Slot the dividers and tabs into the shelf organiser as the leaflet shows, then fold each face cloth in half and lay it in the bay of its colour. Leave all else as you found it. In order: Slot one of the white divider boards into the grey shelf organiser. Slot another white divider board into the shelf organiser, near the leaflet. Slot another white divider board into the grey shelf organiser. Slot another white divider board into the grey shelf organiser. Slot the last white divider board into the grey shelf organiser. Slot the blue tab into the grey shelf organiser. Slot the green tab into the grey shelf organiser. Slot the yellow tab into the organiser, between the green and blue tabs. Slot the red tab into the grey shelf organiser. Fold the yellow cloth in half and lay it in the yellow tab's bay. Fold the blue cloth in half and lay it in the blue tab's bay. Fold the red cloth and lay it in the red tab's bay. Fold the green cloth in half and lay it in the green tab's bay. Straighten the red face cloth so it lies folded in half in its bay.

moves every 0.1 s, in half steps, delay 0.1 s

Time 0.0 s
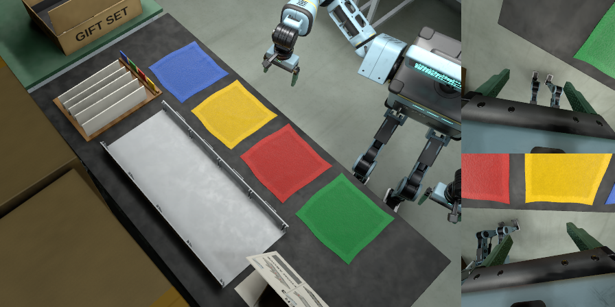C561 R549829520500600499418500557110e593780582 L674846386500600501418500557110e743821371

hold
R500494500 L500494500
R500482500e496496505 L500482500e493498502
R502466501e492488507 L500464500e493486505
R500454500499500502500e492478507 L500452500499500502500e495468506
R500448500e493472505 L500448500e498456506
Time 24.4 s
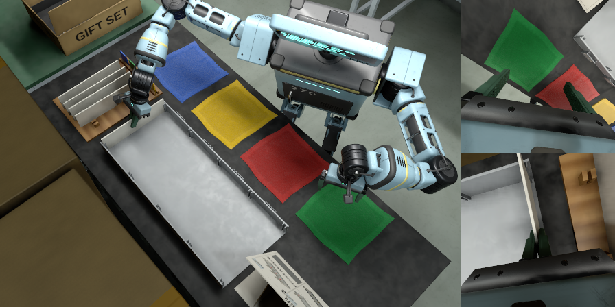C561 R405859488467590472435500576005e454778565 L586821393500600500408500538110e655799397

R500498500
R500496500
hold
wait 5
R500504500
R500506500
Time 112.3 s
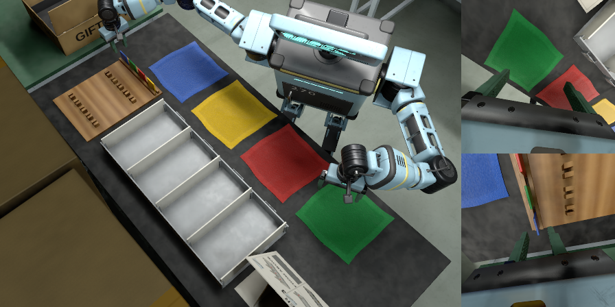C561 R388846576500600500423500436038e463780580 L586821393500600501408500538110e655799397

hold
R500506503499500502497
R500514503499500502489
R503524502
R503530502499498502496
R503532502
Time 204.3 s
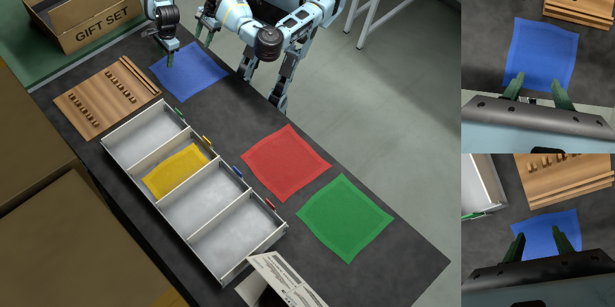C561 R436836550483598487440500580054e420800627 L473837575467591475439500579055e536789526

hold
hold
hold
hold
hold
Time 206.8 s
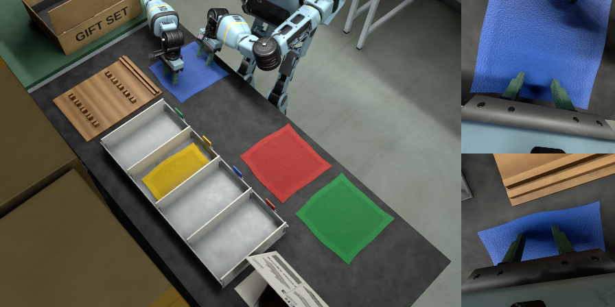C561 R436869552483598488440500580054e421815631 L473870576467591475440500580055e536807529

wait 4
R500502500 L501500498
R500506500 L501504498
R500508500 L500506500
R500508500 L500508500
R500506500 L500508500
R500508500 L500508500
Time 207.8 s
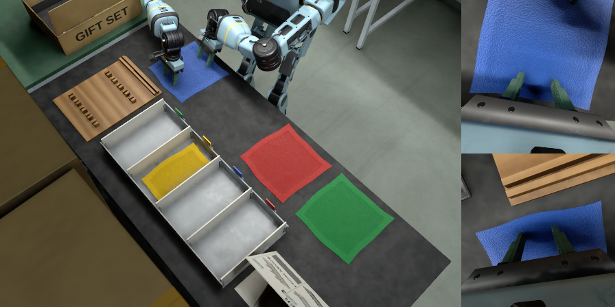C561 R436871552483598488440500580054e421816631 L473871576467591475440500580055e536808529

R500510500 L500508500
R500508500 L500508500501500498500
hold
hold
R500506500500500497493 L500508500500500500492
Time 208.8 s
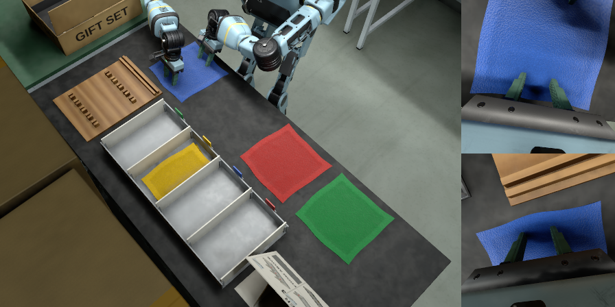C561 R436871552483598487440500580043e421816631 L473871576467591475440500580042e536808529

hold
hold
R500508500500500500491 L500506500501500498492
hold
L498508499
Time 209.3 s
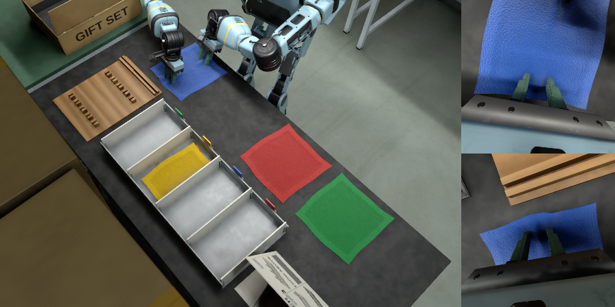C561 R436871552483598488440500580032e421816631 L473871576467591475440500580033e536808529

R500506500
R500506500500500500490 L500508500500500500490
R500508500500500500490
L500506500
hold
R498508499500500500490 L500508500501500498490
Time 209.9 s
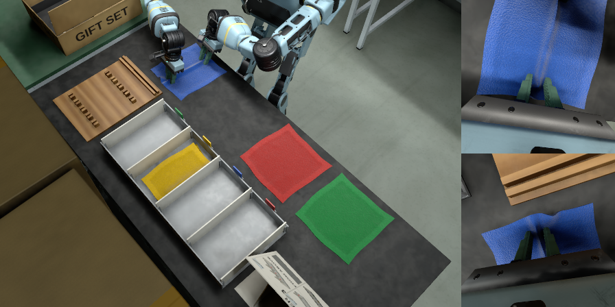C561 R437871552483598487440500580023e421816631 L473871576467591475440500580024e536808529

R498506499500500500490
hold
hold
R500508500501500498493 L501508498501500498492
R500508500501500498493 L501508498501500498492
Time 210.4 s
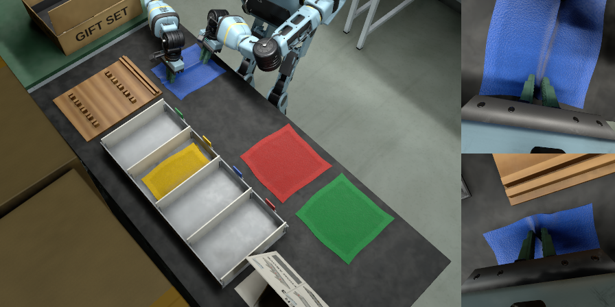C561 R437871552483598488440500580014e422816631 L473871576467591476440500580009e536808529

R499508502500500500493
hold
R498508499
hold
hold
hold
R498506499
hold
R498508499
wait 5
L501510498
hold
L501508498
hold
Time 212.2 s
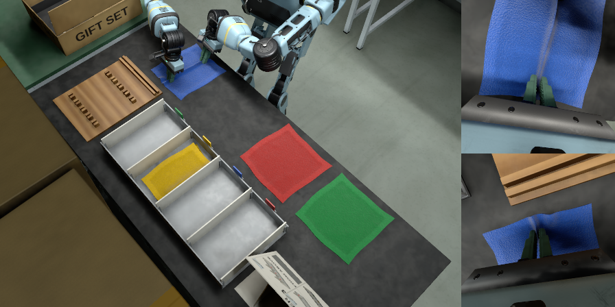C561 R436871552483598488440500580007e421816631 L473871576467591476440500580008e536808529

hold
R498506499
hold
hold
R498508499
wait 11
R498506499
hold
R498508499
hold
hold
hold
hold
hold
hold
hold
hold
hold
hold
R498506499
hold
R498508499
hold
hold
R498504499 L501506498
R498500499 L501502498
R498494499 L501494498
R498486499 L502488497
R500480500 L501480498
R500476500 L500476500
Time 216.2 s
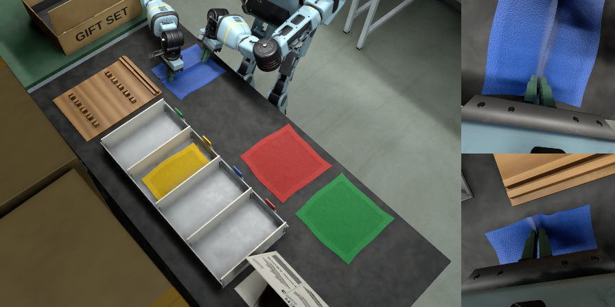C561 R436868552483598488440500580006e421815631 L473868576468591476440500580007e536807528

R500470500 L500470500
R500466500 L500466500
R500462500 L500464500
R500460500 L500460500e497470498
R500458500 L500456500e497466498
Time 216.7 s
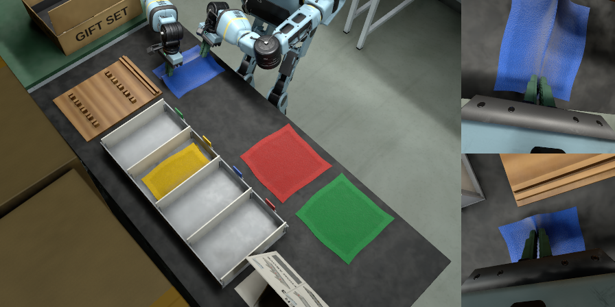C561 R436858552483598488440500580006e420812630 L473859576468591476440500580007e536802527

R500454500 L500454500e498474499
R500454500 L500454500
R500454500 L500452500
R500454500 L500454500
R498454499e498472496 L500454500
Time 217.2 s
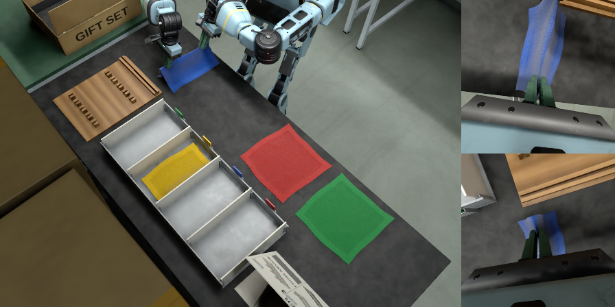C561 R437846552483598487440500580006e420806629 L473846576468592476440500580007e536795527

R496454499e498470496 L497454498
R492454497 L494456495
R491458495 L489456494
R488456493 L487456494
R486458492 L485458493
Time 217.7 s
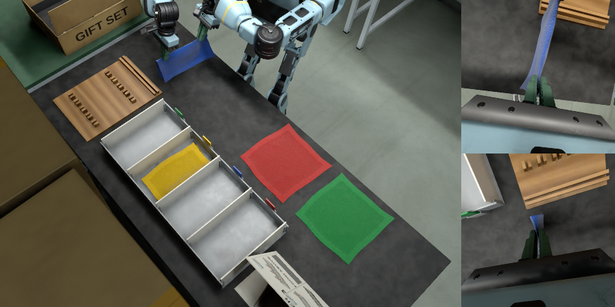C561 R434833551483598487440500580006e420799628 L471833575468592476440500580007e536788528

R485460490 L483460492
R479466488 L479466491
R476470486500498500500 L473472486497498500500
R470480484 L467480484
R465484480500496500500 L461486485500496500500
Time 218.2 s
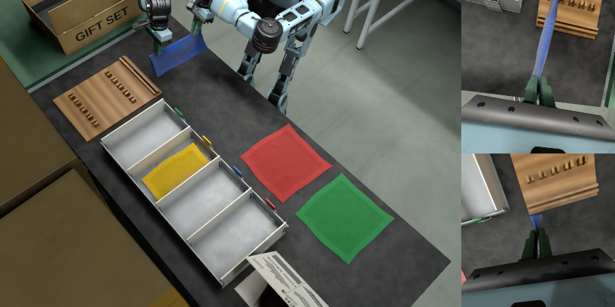C561 R428824548484598487439500579006e420794625 L464825572468591475439501579007e534784530

R463488479500496500500 L460490483e488488516
R465492480500496500500 L461492485500496500500
R466494481500496500500 L464492484
R471492482 L467494487500496500500
R474492485499498502500 L471494488
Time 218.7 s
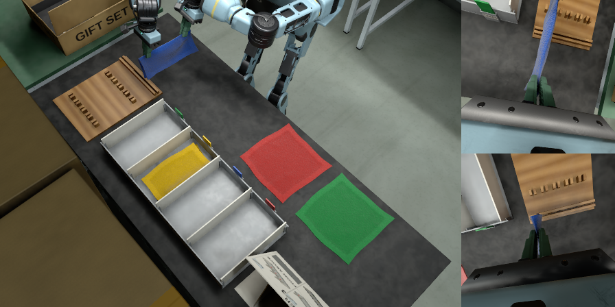C561 R419821542484598487437500577006e422792622 L454822567470592474436501577007e530782534

R477496487 L476494491
R482498491500498500500 L481494492499498502500
R486496492500498500500 L485496493
R491496493500498500500 L488498496
R492498494 L490498497
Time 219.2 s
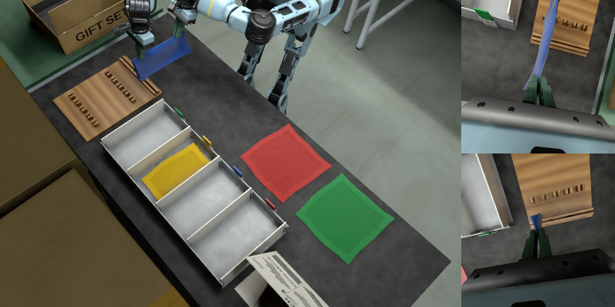C561 R414820540484598486435500576006e423790620 L449821565470591473435501576007e528782537

hold
L498500499
hold
hold
B501501500
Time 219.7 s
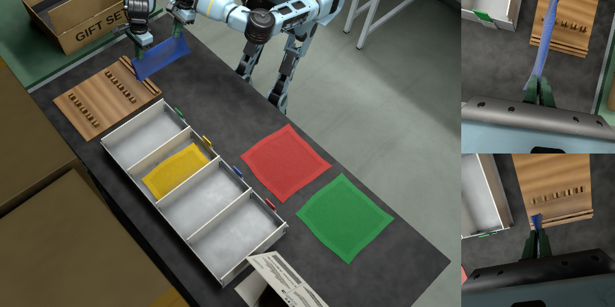C561 R414820539484598486435500576006e424790619 L448821565469591473435501576007e528782537

B502503500
B505505500
B508509500
B510512500
B513515500
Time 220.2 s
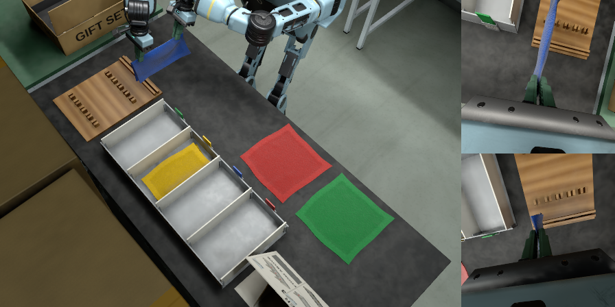C561 R414820535484598486435500576006e425790615 L449821560469591473435501576007e529782533

B516519500
B518522500
B520524500
B523527500
B525529500
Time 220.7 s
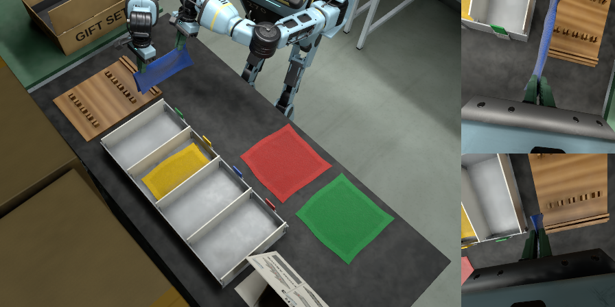C561 R418820519484598486435500576006e428790599 L453821545469591473435501576007e533782517

B527531500
B528533500
B530535499
B531536499
B532537500
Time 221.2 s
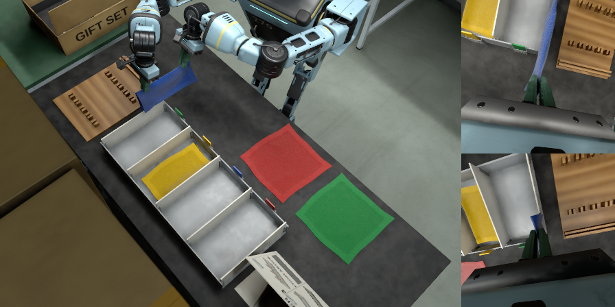C561 R423820496484598486435500576006e433790576 L458821521469591473435501576007e537782493

B532538500
B533539500
B533539500
B533539500
B532539500
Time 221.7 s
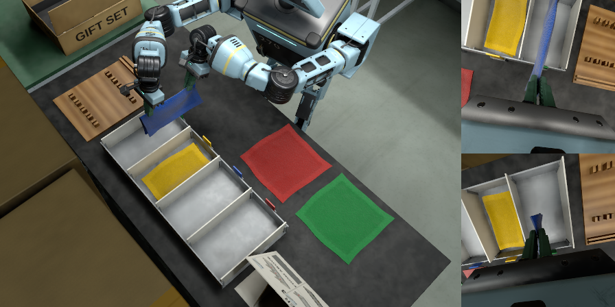C561 R429820468484598486435500576006e439790548 L463821494469591473435501576007e543782466

B532538500
B531537500
B530535499
B529534499
B528532500
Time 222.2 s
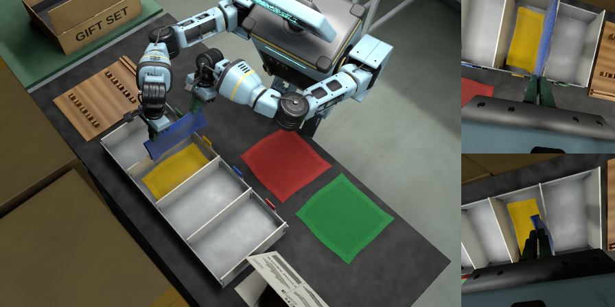C561 R434820443484598486435500576006e445790523 L469821469469591473436501576007e549782441

B526530500
B523528500
B521526500
B519523500
B517520500
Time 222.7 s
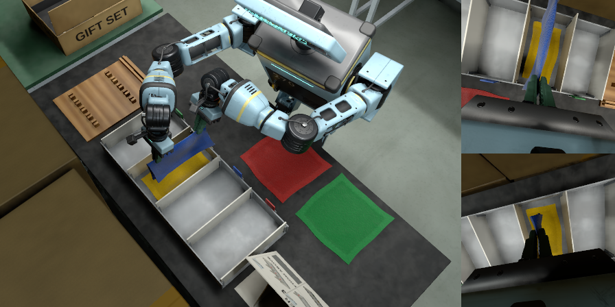C561 R439820424484598486435500576006e449790504 L473821450469591473436501576007e553782422

B515516500
B512513500
B509510500
B506507500
B503504500
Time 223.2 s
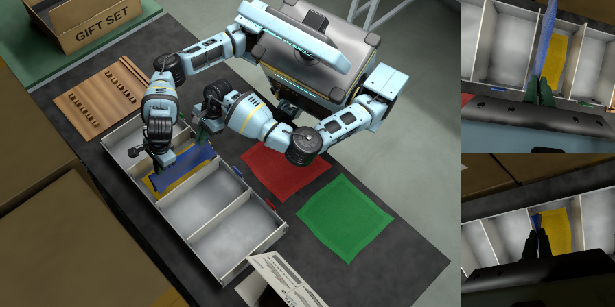C561 R440820415484598486435500576006e450790495 L475821441469591473436501576007e555782413

hold
hold
hold
hold
hold
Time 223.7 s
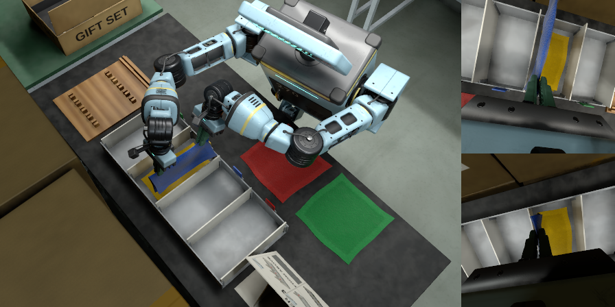C561 R440820415484598486435500576006e451790495 L475821441469591473436501576007e555782413

hold
hold
hold
hold
hold
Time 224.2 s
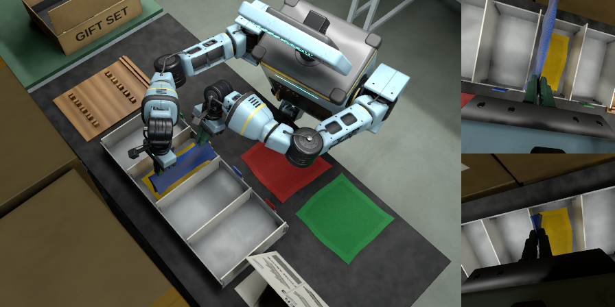C561 R440820415484598486435500576006e451790495 L475821441469591473436501576007e555782413

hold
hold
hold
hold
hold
